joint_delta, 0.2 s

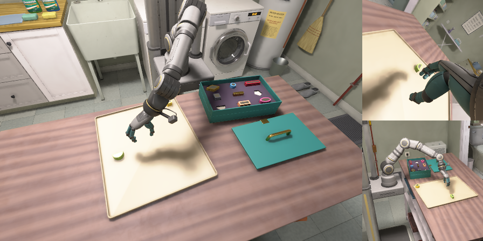R joints -8 37 -39 87 -14 47 74, 503 -261 942, -1 1 -100, 6 -100 -1, 49, tips 13 9 105, 20 70 105, 5 70 105. Torso joints 525. Base. Camera 903 -253 1478, -61 21 -76, 30 95 2

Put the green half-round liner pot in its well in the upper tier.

R619570537404540472419501t500500500i500500500m500500500 B500500500
